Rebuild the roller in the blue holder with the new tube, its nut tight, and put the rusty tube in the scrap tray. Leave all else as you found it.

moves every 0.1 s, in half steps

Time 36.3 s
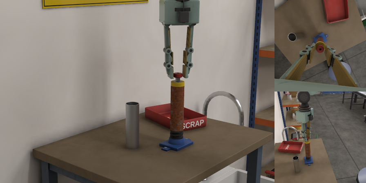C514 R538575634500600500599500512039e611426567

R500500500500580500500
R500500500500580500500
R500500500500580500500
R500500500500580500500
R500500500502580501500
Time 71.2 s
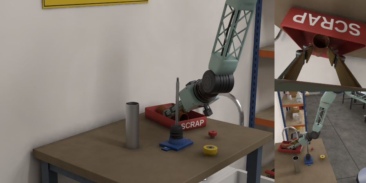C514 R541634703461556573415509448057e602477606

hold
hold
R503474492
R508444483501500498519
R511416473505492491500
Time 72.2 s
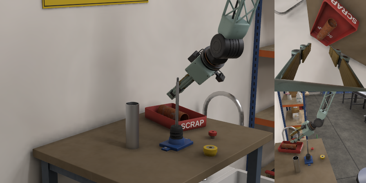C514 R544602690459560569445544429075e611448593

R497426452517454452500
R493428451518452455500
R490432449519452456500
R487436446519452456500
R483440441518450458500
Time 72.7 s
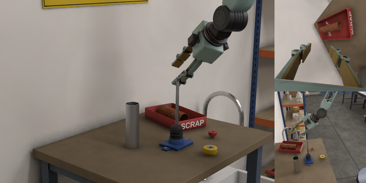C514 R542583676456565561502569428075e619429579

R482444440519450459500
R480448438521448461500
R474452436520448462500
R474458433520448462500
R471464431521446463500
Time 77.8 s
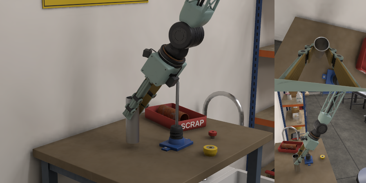C514 R501606628452581534558500582046e592440564

R506398502
R512390501
R514388501502502501500
R519394502
R525396504500502500500
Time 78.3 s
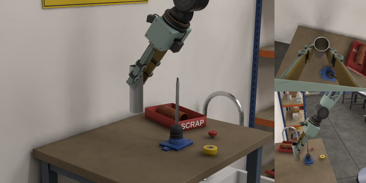C514 R505578629453581534559500581046e606422555

R532396505500504500500
R539400505
R552406508502504501500
R561412507502506501500
R571420507500508500500
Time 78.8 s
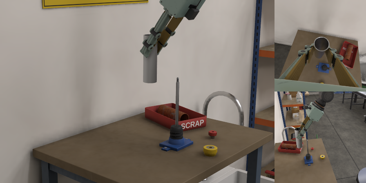C514 R517553630454581536562500579046e623407546

R581434510498508499500
R590456512500508500500
R589478509500508500500
R569508509501508498500
R542526508
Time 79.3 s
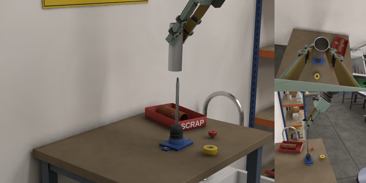C514 R538547632456580540567500574046e639397541

R518524506
hold
hold
hold
R502500501
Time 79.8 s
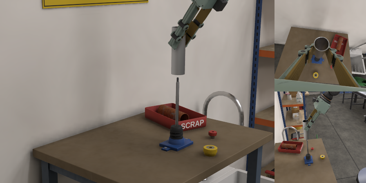C514 R540549633457581540567500574046e638398542

hold
hold
R501498498
hold
hold
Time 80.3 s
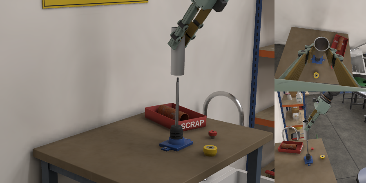C514 R539549632457581540567500574046e638398542

hold
hold
R500526500
R500554500
R497582500
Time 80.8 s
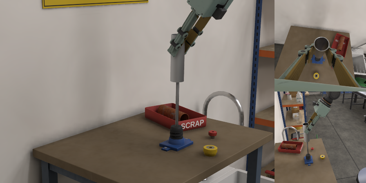C514 R539555632456581539567500574046e635400545

R503594500
R503602500
R500604497
R504600501
R502596501
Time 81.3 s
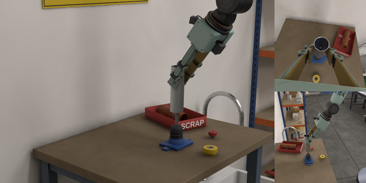C514 R539585632456581540567500574046e621413558

R498578499
R501556498
R502534497
R501524498
R501520498
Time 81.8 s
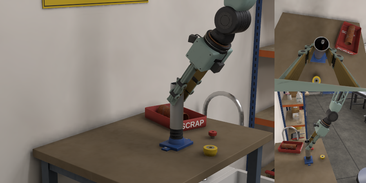C514 R539598632457581540567500574046e613422565

R500516500
R501510498
R501504498
hold
hold
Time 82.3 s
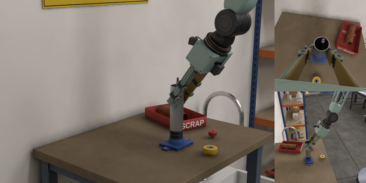C514 R539599632457581540567500574046e612424566

R500504500498500499526
hold
R500502500
hold
hold
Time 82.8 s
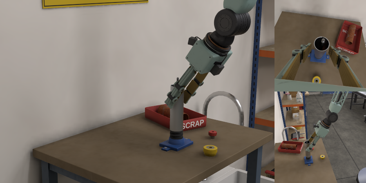C514 R539599632457581539567500574072e612424566

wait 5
R502500501
hold
hold
hold
R516488487
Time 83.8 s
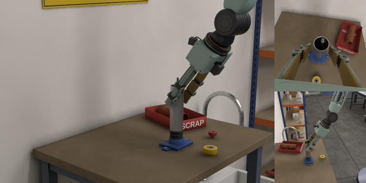C514 R539599632457581539567500574072e612424566

R534478470500500500497
R550480456
R558500449498500499500
R559528447497502498500
R561552449495502496500
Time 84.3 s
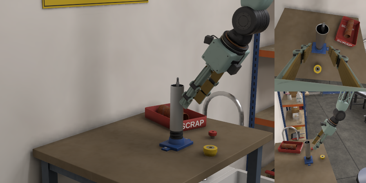C514 R551597623457581539567500574069e617418562

R557570453495500493500
R553576458
R547578460497500495500
R539576467495502496500
R529562477495502496500
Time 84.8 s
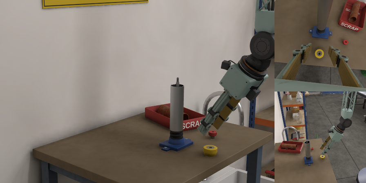C514 R566618610460584537568500573069e608430571

R517548488
R507526495
R501508498
hold
hold
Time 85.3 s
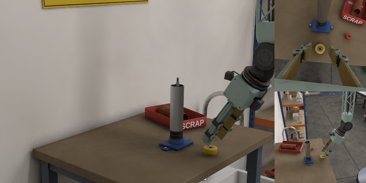C514 R568624608461584537568500573069e605435574

R496520505
R494540508
R493546509
R493534505
R498518503
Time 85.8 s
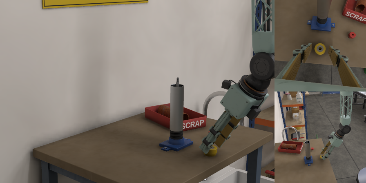C514 R567632610461585536568500573070e600443578

R499508502
hold
R500500500500500500460
R500500500500500500460
R500498500500500500460
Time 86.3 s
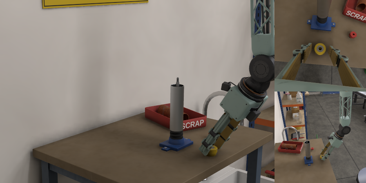C514 R566633610461585536568500573069e600444579

hold
R500500500500500500460
R500500500500500500460
R500500500498500499490
R500500500500500500490
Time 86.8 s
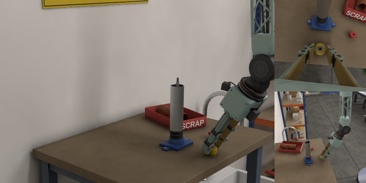C514 R566633610461585536568500573046e600444579

R500500500500500500490
hold
hold
hold
hold
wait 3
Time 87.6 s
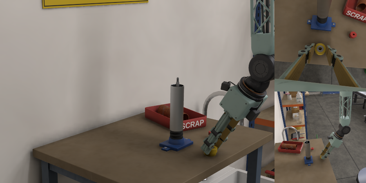C514 R566633610461585536568500573046e600444579

R500476500
R500448500
R500420500
R495406503
R492398507
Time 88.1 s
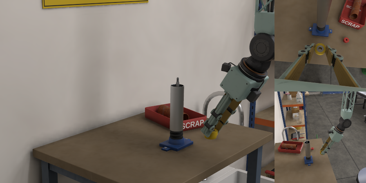C514 R566618610461585536568500573046e609429571

R491396508
R486398512
R482400514
R477402520
R474404523
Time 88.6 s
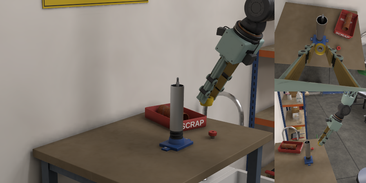C514 R561588614462585536568500573046e626409554

R465408528502498501500
R458412533
R449422542
R444432548
R435456553
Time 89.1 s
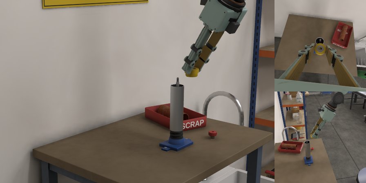C514 R549567625462586535568500574046e634401547

R435482553
R449510542
R471528523
R488522509
hold
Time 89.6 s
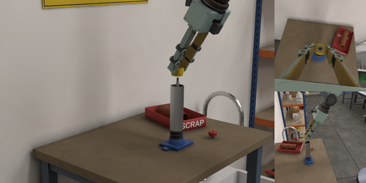C514 R539570633461585536568500574046e628407552

hold
hold
R501514498
R503524500
R498530499
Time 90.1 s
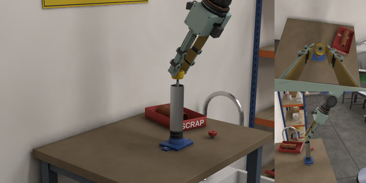C514 R539573632461585536568500574046e627408553

R500528500
R500528500
R500528500
R500528500
R500526500
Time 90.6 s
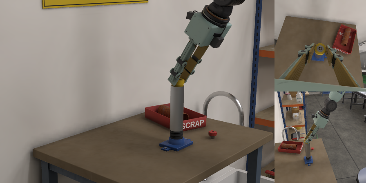C514 R539580632460584536568500574046e623412557

R499516502
hold
R500504500
hold
hold
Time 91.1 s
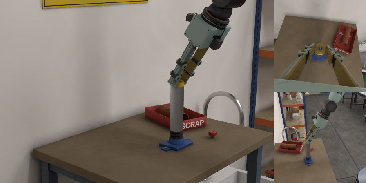C514 R539581632461585536568500574046e622413557

R499502502500500500522
hold
hold
hold
hold
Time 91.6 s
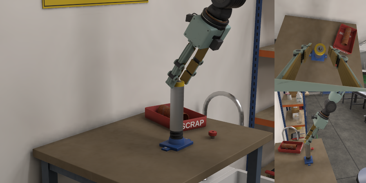C514 R539582633461585536568500574068e622413558

hold
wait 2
R510476490
R522454482498498499478
R536442480499494494500
R543452491501488488500
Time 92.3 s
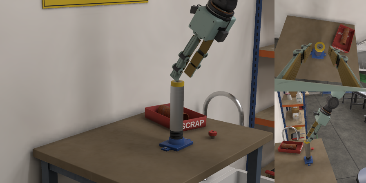C514 R544574630461585536566499575068e628407552

R548470507504482482500
R554490522502478478500
R553516537501474476500
R547528540501472476500
R543538539500472477500
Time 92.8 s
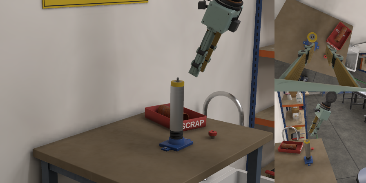C514 R557573635470591530547486587046e634405555

R539544538500472477500
R535548533499472479500
R530548529499472479500
R528552530498470480500
R523554526496470482500
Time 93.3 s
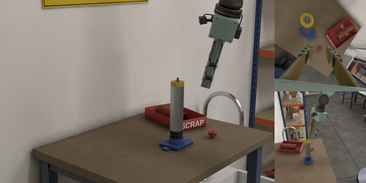C514 R566585644481596521517482597046e631414568

R520554523498470483500
R519554521497468485500
R516556518497468485500
R514558518496468486500
R510558513494468488500
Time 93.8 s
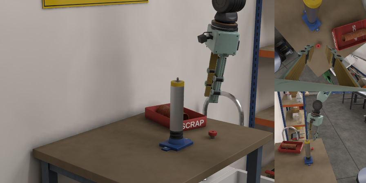C514 R570601649490599512485486598046e625426581

R510556513494468488500
R510558510493468489500
R507558508493468489500
R507558508492468491500
R503556502493472492500
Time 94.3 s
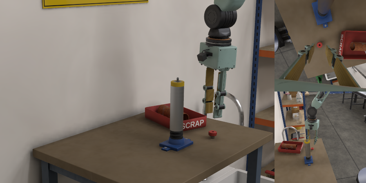C514 R573616652498600502454497589046e619440592

R503552502495480496500
R500546500498490499500
R502528501500496500500
hold
hold
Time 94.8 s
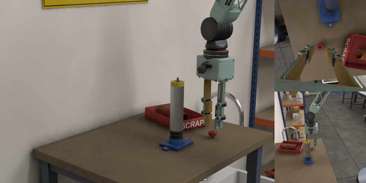C514 R573626653500600500445500584046e616447596

hold
R500520500
R500540500
R499546502
R500536500
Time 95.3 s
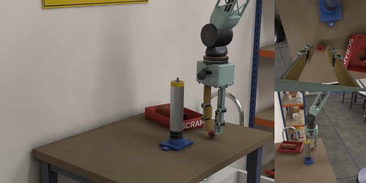C514 R573632653500600500445500584046e614451599

R500518500
hold
hold
R500498500500500500460
R500500500500500500460
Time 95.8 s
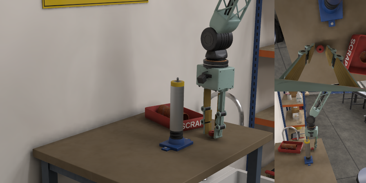C514 R573635653500600500445500584045e614453599

R500500500500500500460
R500500500500500500467
hold
hold
hold
hold
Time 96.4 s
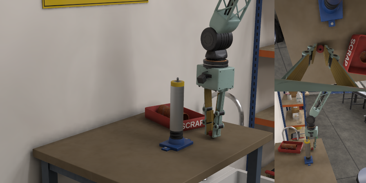C514 R573635653500600500445500584028e614453599

R500472500500498500500
R500444500500492500500
R500426497500480500500
R497430498500470500500
R494432498498466499500
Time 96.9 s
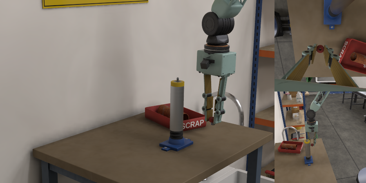C514 R573619652499600501432499573028e617443594

R494432498498464499500
R491434498498462499500
R491436495498462499500
R488436493498464499500
R486438492498464499500
